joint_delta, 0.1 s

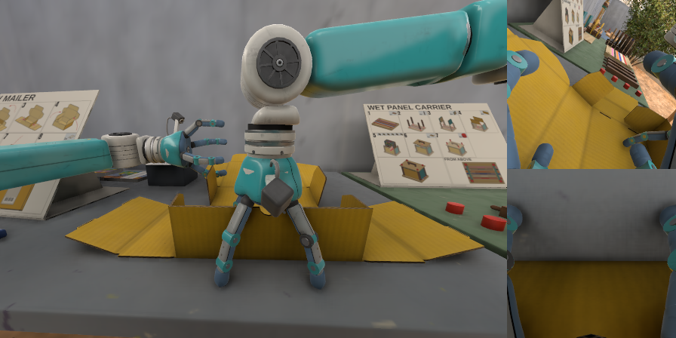R joints 95 30 -82 106 90 -81 52, 379 -19 11, 2 1 -100, 72 69 2, 126, tips 0 -73 122, 73 0 123, 0 73 123, -74 0 122. L joints 56 42 -42 76 -32 50 -98, 570 76 124, 9 -100 -1, -25 -3 97, 106, tips 0 59 123, 60 0 123, 0 -60 123, -60 0 123. Torso joints 319. Base. Head 0 12. Camera 171 0 162, 98 0 -21, 0 -100 0

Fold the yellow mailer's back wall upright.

R489499496488504505485492t500502501i499500501m500497501r507500503 L485528501566501486470499t500500500i500500500m500500500r500500500 B500500500
